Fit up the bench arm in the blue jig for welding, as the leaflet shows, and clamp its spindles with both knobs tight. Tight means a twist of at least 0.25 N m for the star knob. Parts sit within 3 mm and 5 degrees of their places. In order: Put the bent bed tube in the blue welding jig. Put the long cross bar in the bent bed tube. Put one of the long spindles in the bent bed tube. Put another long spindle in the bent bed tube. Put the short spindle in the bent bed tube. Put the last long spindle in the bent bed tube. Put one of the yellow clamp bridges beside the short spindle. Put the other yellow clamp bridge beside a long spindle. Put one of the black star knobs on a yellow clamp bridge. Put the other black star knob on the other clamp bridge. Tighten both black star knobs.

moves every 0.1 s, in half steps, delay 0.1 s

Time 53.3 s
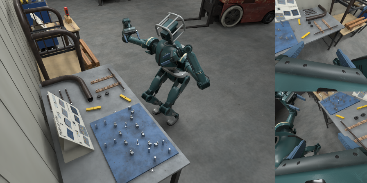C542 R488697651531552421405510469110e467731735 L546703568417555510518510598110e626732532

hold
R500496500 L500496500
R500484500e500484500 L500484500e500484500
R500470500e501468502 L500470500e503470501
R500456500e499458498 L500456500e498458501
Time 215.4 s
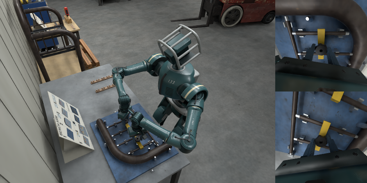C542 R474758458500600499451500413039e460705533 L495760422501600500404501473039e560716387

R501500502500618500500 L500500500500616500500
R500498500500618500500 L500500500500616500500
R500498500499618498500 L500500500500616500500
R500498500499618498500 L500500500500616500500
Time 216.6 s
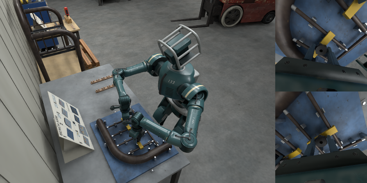C542 R474758458500600500498500600039e460708532 L495760422501600500569500573039e560712386

R500498500497616499500 L500498500500616500500
R500498500497616499500 L500498500500616500500
R500498500497610499510 L500498500500610500510
R501498502500574500500 L500498500500574500500
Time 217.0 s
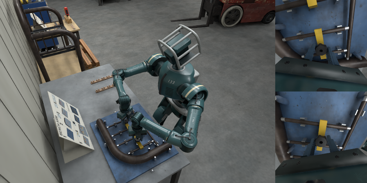C542 R474758458500600500572500569039e460710532 L495760422500600500600500499039e561711386

R501500502500526500500 L500500500499528498500
R500502500500464500500 L500502500499464498500
R500502500500414500500 L500500500500414500500
R500500500500390500500 L500500500500388500500
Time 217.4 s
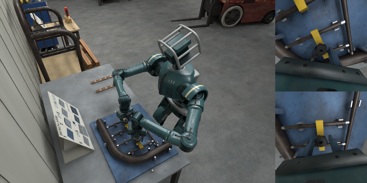C542 R474758459500600499580500560049e460710532 L495760422501600500599499486049e560711386

R500498500500384500500 L500500500500384500500
R500500500498384501500 L500500500500384500500e498500501
R500500500498384501500 L500500500500386500500
R500500500501384502500 L500500500500384500500
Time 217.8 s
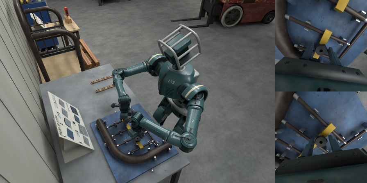C542 R474758459501600499501501600049e460709533 L495760422501600500571499570049e560712386

R500500500501384502500 L500500500500384500500
R500500500500384500500 L500500500498384501500
R500500500500386500500 L500500500498384501500
R500500500498386501500 L501500502500384500500
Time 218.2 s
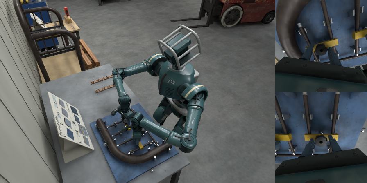C542 R474758459501600499426501568049e460708533 L495760422501600500495500600049e560713386

R500500500498384501500 L501500502500384500500
R500500500500384500500 L500500500500384500500e500500500
R500500500501384502500 L500500500500386500500
R500500500501384502500 L499500498500384500500
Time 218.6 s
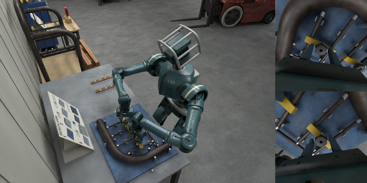C542 R474758459501600499400501502049e460707533 L495760422501600500430501571049e560714386

R500500500500384500500 L500500500500384500500
R500500500500384500500 L500500500500384500500
R500500500500392500460 L500500500500392500460
R500500500500428500460 L500500500500428500460
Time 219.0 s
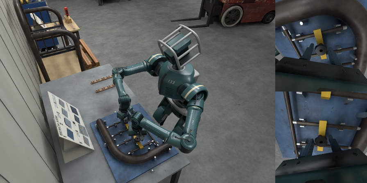C542 R474758459500600499432500427049e460706533 L495760422501600500400501496049e560715386

R500500500500474500460 L500500500500474500460
R501500502500536500461 L501500502500536500460
R501500502500586500500 L500500500500586500500
R501500502500612500500 L500500500500612500500
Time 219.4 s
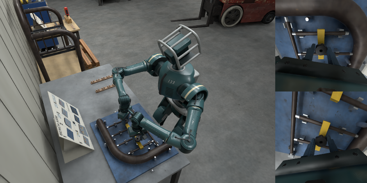C542 R474758458500600499449499414038e460706533 L495760422501600500403501474039e560716387

R500500500500616500500 L501500502500616500500
R500500500499616498500 L501500502500616500500
R500500500499616498500 L501500502500616500500e499488498
R500500500499616498500 L501500502500616500500
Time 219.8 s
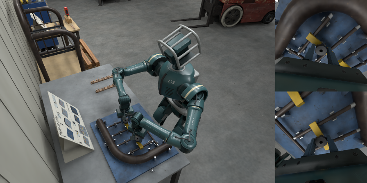C542 R474758458500600499401500488038e460707533 L495760422501600500421500562039e560715386

R500500500499616498500 L501500502500616500500
R500498500499616498500 L501500502500616500500
R500498500499616498500 L501500502500616500500
R500498500499616498500 L500500500500616500500
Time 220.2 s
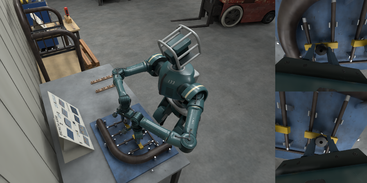C542 R474758458500600499418500557038e460708532 L495760422501600500482500598039e560713386

R500498500499616498500 L500500500500614500500
R500498500499616498500 L500500500500616500500
R500498500499616498500 L500500500500616500500
R500498500497616499500 L500500500500616500500
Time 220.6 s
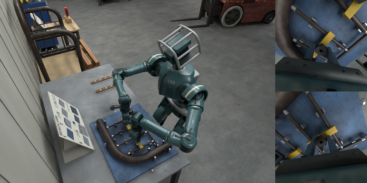C542 R474758458500600500498500600038e460709532 L495760422501600500569500572039e560713386

R500498500497616499500 L500500500500616500500e503486497
R500498500497616499500e499500503 L500500500500616500500
R500498500497608499511 L500500500500608500510
R500498500497574499500 L500498500500574500500
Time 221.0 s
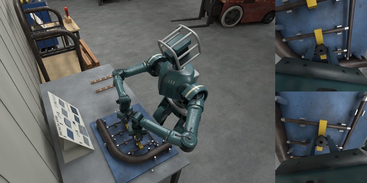C542 R474758458500600500572500569038e460710532 L495760422501600500600499498039e560710386

R501498502498528501500 L500498500500528500500
R501498502498464501500 L500500500500464500500
R501498502498412501500 L500500500500412500500
R500498500498388501500 L500500500500388500500
